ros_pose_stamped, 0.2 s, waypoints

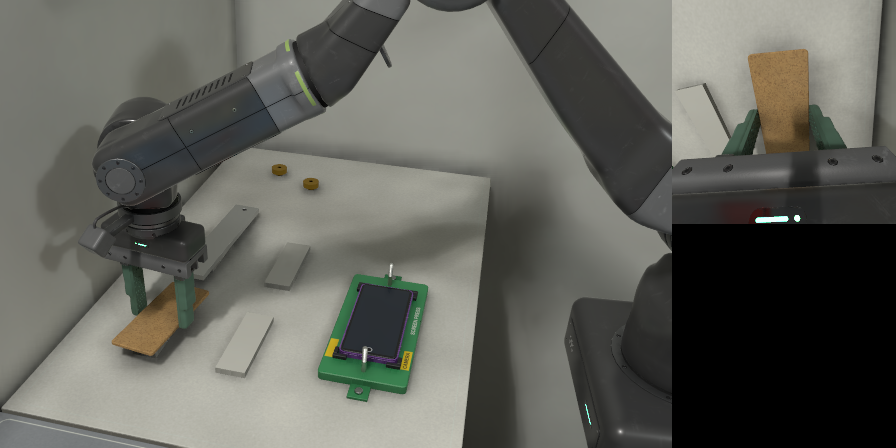R 687 34 38, 0 0 -100, 97 -23 0, 55. Camera 401 703 566, 10 -86 -50, -99 -13 3
pose: {position: {x: 0.6873, y: 0.0340, z: 0.0381}, orientation: {x: -0.783, y: -0.622, z: 0.002, w: 0.000}}
gripper: {position: 0.0551}

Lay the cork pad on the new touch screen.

pose: {position: {x: 0.6619, y: 0.0293, z: 0.0683}, orientation: {x: -0.777, y: -0.629, z: 0.002, w: 0.000}}
gripper: {position: 0.0493}
